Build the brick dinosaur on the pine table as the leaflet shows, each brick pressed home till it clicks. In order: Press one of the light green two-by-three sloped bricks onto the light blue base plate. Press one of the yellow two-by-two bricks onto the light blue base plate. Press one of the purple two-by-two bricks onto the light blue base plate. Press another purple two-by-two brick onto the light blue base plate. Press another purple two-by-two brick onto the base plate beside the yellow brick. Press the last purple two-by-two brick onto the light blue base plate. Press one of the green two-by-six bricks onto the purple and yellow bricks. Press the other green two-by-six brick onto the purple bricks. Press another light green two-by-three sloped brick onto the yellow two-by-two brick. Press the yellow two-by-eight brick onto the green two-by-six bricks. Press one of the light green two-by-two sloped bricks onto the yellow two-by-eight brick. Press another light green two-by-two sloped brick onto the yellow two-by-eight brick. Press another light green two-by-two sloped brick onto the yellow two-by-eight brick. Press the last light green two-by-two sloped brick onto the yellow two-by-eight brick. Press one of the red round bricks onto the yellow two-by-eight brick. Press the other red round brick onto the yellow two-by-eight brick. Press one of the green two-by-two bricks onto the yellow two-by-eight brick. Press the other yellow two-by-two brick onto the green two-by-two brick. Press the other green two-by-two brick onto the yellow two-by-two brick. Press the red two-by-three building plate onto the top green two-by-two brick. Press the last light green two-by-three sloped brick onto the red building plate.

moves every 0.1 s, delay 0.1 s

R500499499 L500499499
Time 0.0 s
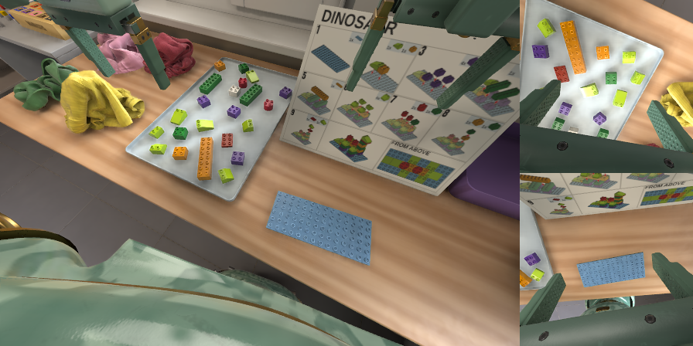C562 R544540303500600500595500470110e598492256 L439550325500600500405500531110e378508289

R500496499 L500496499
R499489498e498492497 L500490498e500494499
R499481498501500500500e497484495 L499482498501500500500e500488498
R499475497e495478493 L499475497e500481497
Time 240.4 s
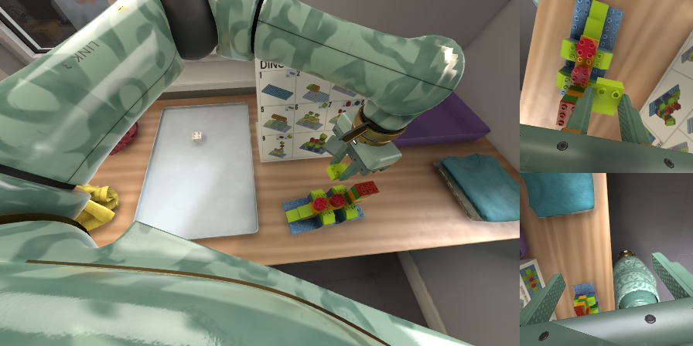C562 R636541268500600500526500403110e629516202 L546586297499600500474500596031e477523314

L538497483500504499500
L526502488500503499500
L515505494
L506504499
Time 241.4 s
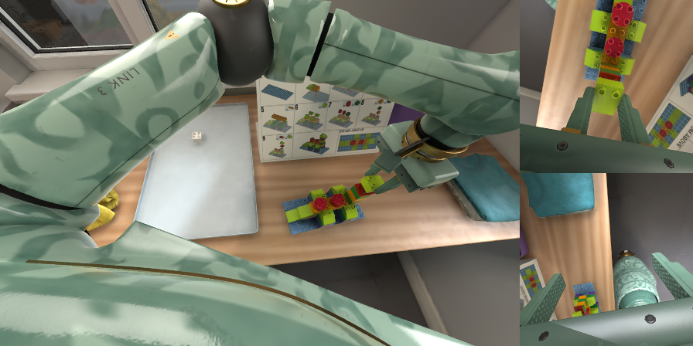C562 R636541268500600500526500403110e629516202 L559587292500600500478500598031e489525306

L500508501
L499508500
L499506500
L499505500
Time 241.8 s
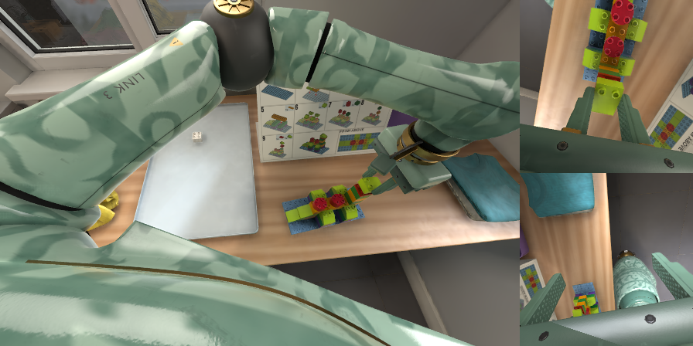C562 R636541268500600500526500403110e629516202 L559591292500600500478500598031e489527306

L500504500
L500504499
L500507499
L500511499
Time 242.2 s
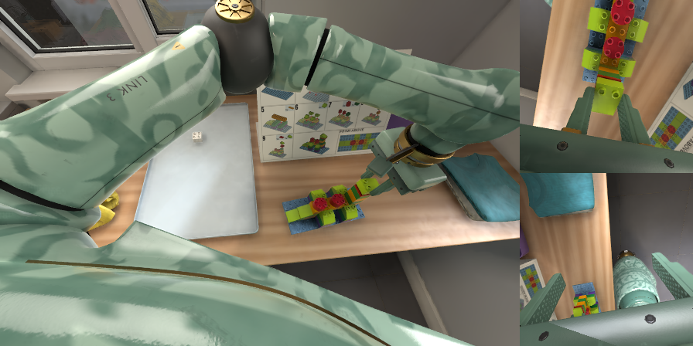C562 R636541268500600500526500403110e629516203 L559592292500600500478500598031e489528306

L500514500
L500513500
hold
L499512500
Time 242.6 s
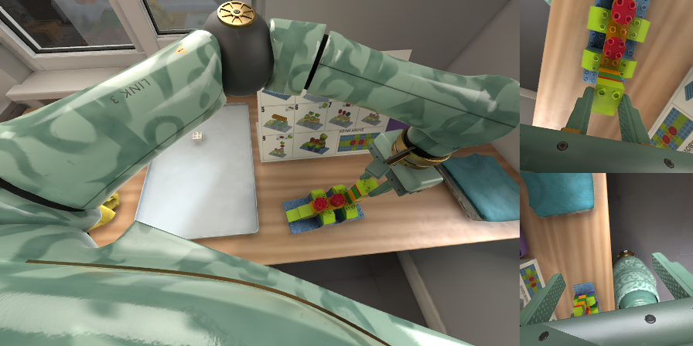C561 R636541268500600500526500403110e629516203 L560594293500600500478500598032e490530307

hold
hold
L500505500
L500502500499500500510
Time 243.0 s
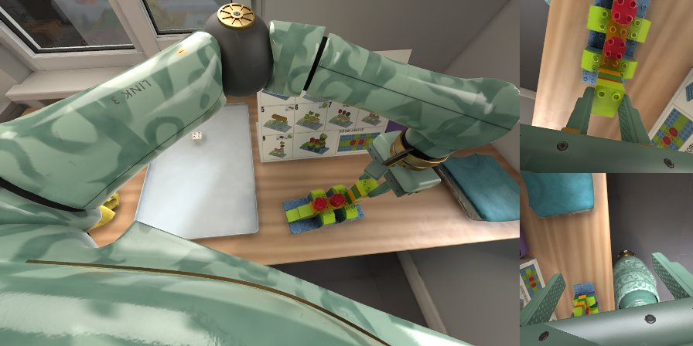C562 R636541268500600500526500403110e629516203 L559594292500600500478500598033e489529307

L499501500500500500504
L499499500500500500500
hold
L500499499
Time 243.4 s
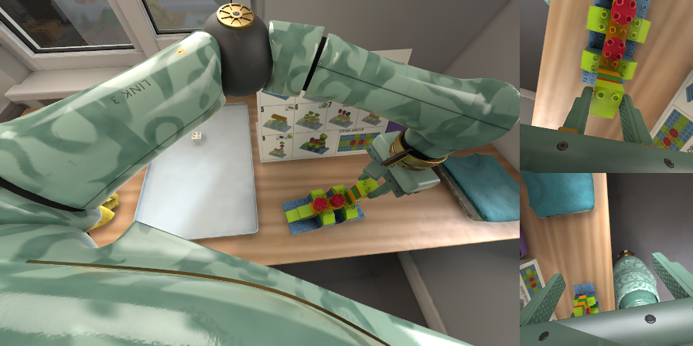C562 R636541268500600500526500403110e629516202 L559594292500600499478500598035e489530307

hold
hold
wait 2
L500493500
L499486500
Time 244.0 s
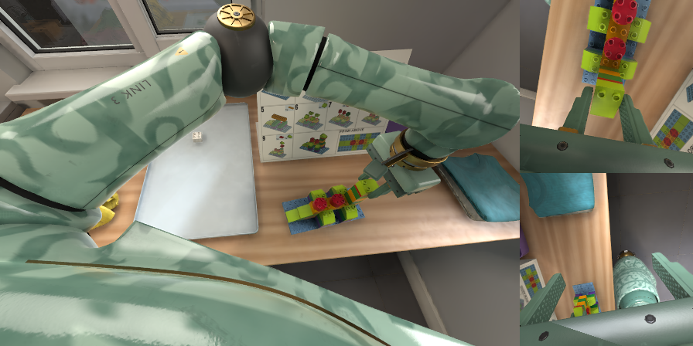C562 R636541268500600500526500403110e629516202 L559592292500600500478500598035e489529306

L494476498
L487471496500500500540
L474474494500500500540
L461483490500500501540
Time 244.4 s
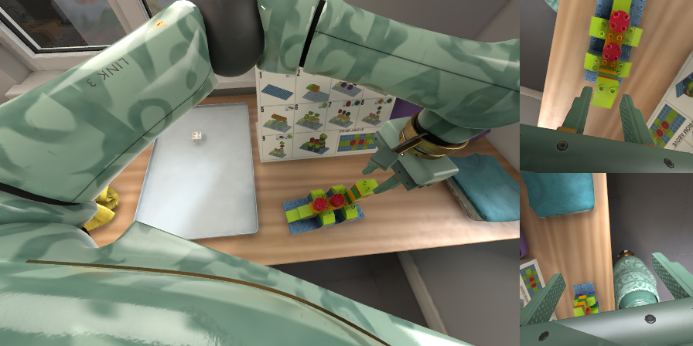C562 R636541268500600500526500403110e629516202 L551581290501600500478500598076e484521310

L455491489500500501540e469488518
L455495489499500501534
L459498490
L466499492
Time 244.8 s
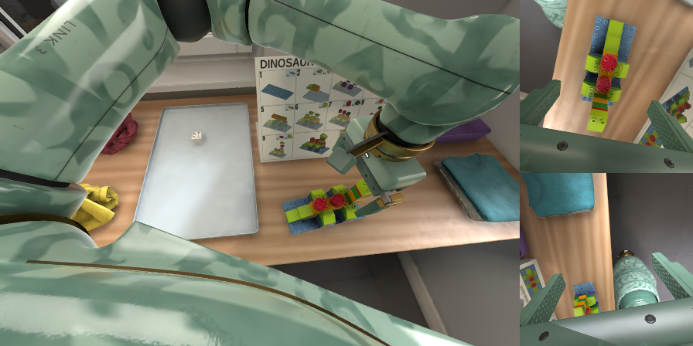C562 R636541268500600500526500403110e629516202 L535579286501600500478500598110e470516316

L476499494
L484500496
L492500497
hold
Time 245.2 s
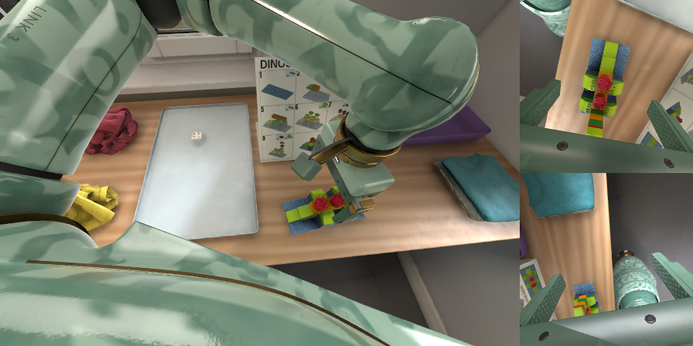C562 R636541268500600500526500403110e629516202 L528579284500600499478501598110e465514318

hold
hold
L499500500
hold
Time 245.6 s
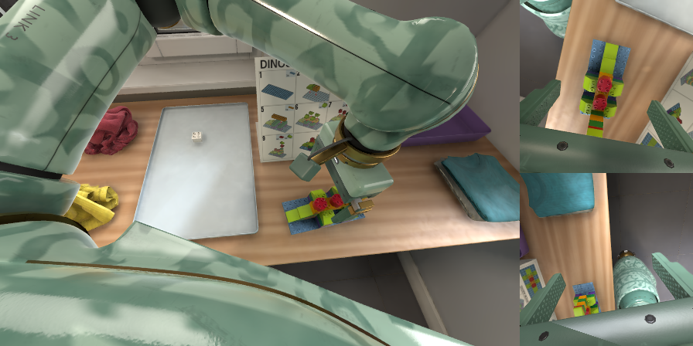C562 R636541268500600500526500403110e629516202 L528579284500600499478501598110e465514318

hold
hold
hold
hold
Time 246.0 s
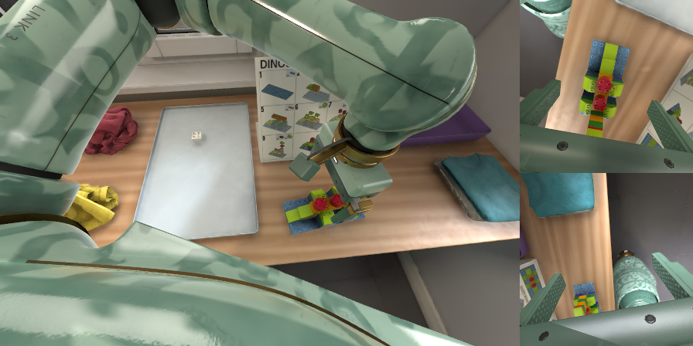C562 R636541268500600500526500403110e629516202 L528579284500600499478501598110e465514318

hold
hold
hold
hold
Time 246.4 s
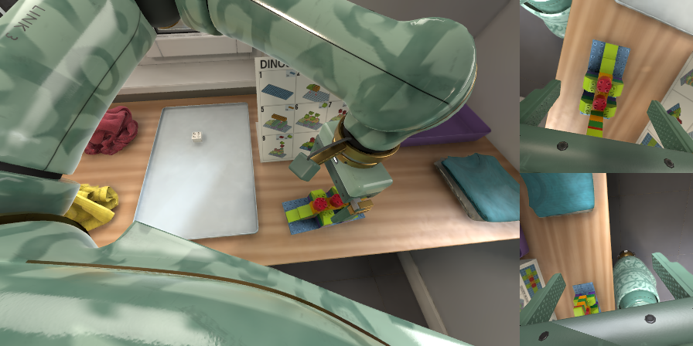C562 R636541268500600500526500403110e629516202 L528579284500600499478501598110e465514318

done
